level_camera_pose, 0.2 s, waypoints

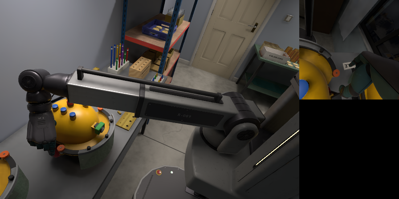R -249 556 341, -10 99 11, 38 14 -92, 39, tips 15 8 122, 15 87 123, 7 36 87, -9 31 78, -18 32 70. Base. Camera 782, 12 65 75, 98 -18 0
R438639335490599511538514408039t500500500i500500500m500500500r500500500l500500500 B500500500

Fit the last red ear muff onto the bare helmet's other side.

R441638331487599511523514404039r500500499l501500500
